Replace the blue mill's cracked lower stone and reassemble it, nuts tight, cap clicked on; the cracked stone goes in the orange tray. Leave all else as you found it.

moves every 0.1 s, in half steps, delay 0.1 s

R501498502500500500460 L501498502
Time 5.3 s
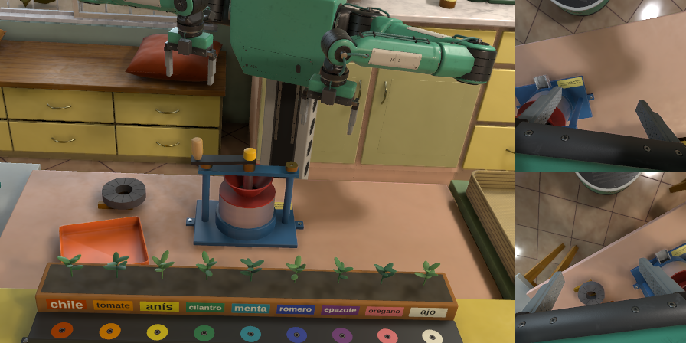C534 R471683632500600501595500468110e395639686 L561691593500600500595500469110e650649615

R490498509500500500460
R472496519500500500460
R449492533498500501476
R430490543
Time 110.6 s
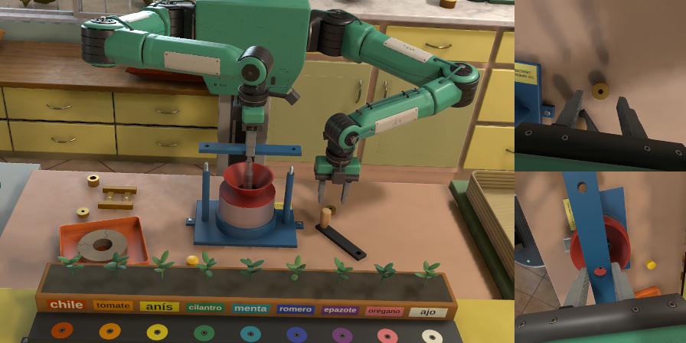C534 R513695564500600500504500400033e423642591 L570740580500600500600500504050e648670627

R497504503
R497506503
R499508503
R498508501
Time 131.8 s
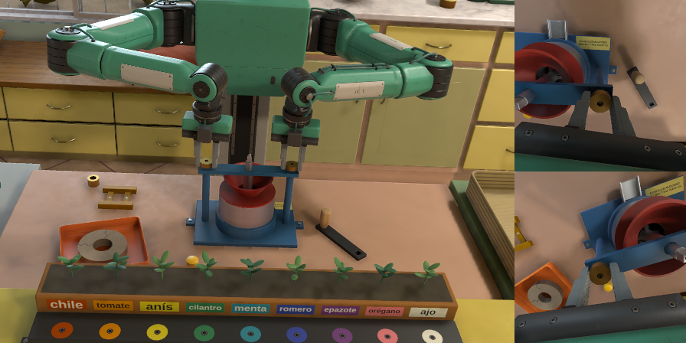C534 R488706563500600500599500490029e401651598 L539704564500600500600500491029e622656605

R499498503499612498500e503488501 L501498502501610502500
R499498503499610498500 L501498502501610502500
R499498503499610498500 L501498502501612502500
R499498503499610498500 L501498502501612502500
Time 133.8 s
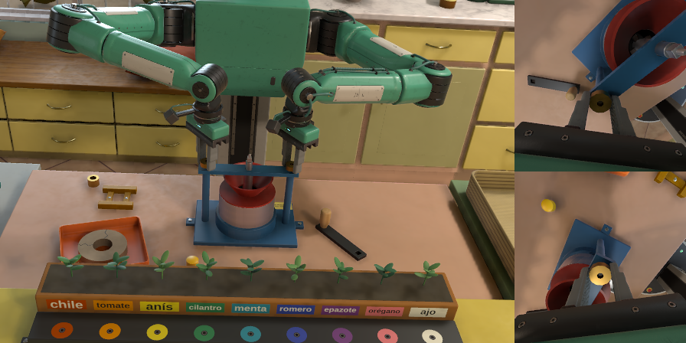C534 R487706563500600500437500578029e403638600 L539704564500600500436500577029e622661604

hold
R501498504499498498514 L499498503500500500513
hold
hold
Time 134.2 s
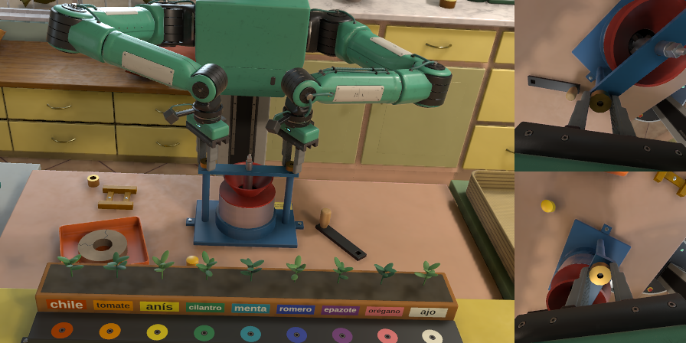C534 R487706563500600500438500578037e403638600 L539704564500600500436500577035e622661604

hold
R501498502500492500500 L501498502500492500500
R501498502500454500500 L501498502500452500500
R501498502500412500500 L501500502498412501500
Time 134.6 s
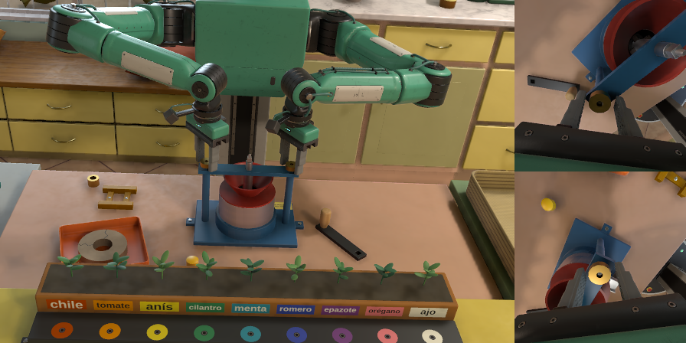C534 R487706563500600500435500576043e402638600 L539704564500600500435500576042e622661604

R499498503500394500500e500516494 L501500502498394501500e499496503
R499498503498390501500 L501498502500390500500
R499498503498390501500 L501496502500390500500
R501500502500390500500 L499500503499390498500e495498497
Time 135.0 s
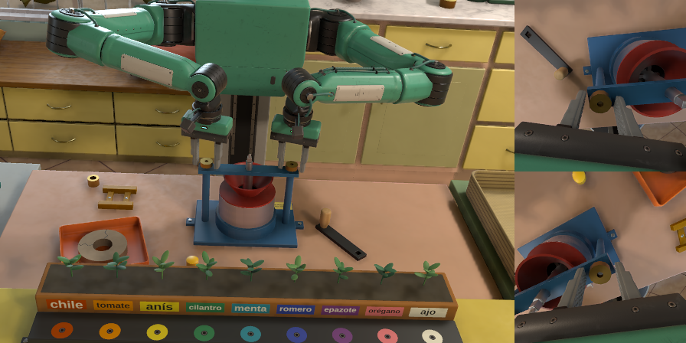C534 R487706563500600500403500524043e402641600 L539705564500600500403500523042e622660605

R500498500500390500500 L499498503499390498500
R501498502498390501500e501508497 L501498502500390500500
R499498503498390501500 L501498502500390500500
R501498502498390501500 L501498504500390500500e497494499
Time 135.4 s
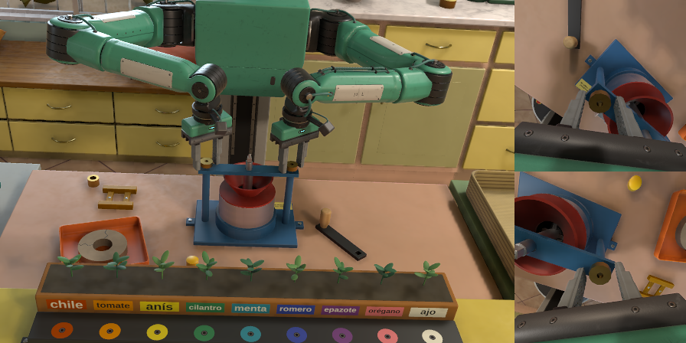C534 R487706563500600500423500436043e401644599 L539705564500600500424500435042e622660605

R501498502501390502500 L499498503500390500500
R499498503501390502500 L501498502500388500500
R501500502500390500500 L501500502500388500500e497496499
R501498502500390500500 L501498502500390500500
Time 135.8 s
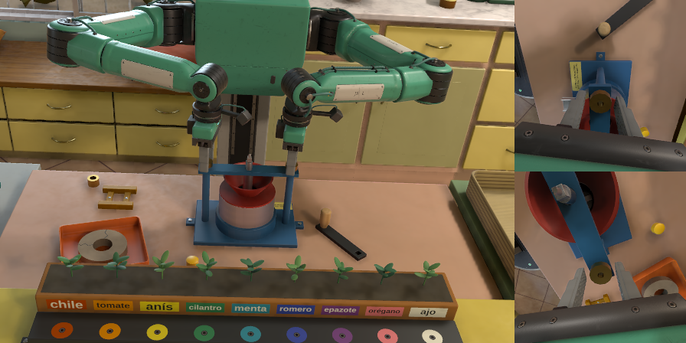C534 R487706563499600500495500400043e401647599 L539705564500600500497500400042e622659605

R499498503500388500500 L499496503500390500500e496490499
R499500503498388501500e498512501 L499498503500390500500
R501498502498390501500 L501498502499390498500
R501496502500390500500 L501496502500390500500
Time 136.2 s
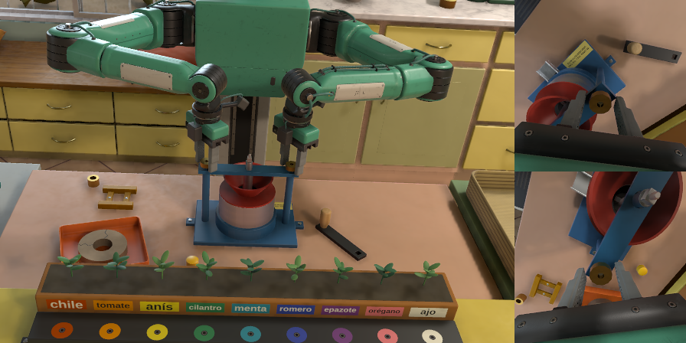C534 R487707563500600500571500430043e401650599 L539705564500600500572500430042e622657605

R501500502501390502500 L501500502500390500500
R501498502500390500500 L501500502500390500500e497496499
R501498502500390500500 L499498503500390500500
R499498503498390501500 L499498503500390500500
